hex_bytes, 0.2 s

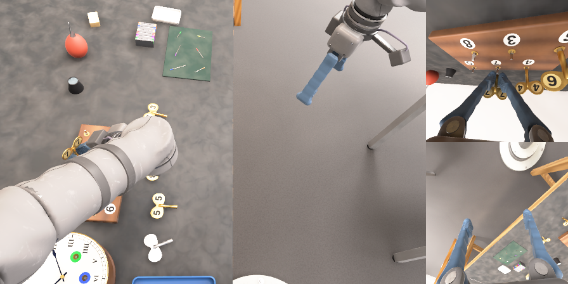R 307 512 447, 0 100 0, -67 0 -74, 124. L -211 647 297, -67 71 23, -34 -2 -94, 6. Camera 702, 11 87 47, 99 -13 0

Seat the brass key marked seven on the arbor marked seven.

8008008008008008000008257F68228147FF7EDFFF
